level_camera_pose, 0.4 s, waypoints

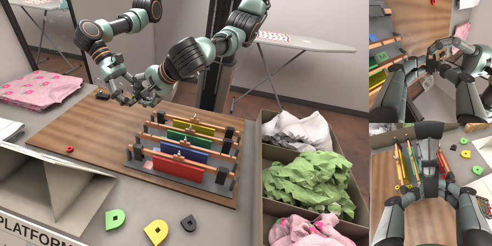R -148 365 545, 60 71 -37, -53 0 -85, 18, tips 0 -17 144, 12 18 146, -12 18 146. L -118 339 528, -58 71 39, -64 -70 32, 13, tips 0 16 145, 12 -14 146, -12 -14 146. Base. Camera 1397, 4 64 76, 100 -6 0
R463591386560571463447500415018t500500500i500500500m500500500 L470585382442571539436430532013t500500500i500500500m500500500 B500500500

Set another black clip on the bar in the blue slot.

R463591386560571463447501415026t500495500i500505500m500505500 L471585382441571539436430532000t500478488i500519492m500518492 B499500500
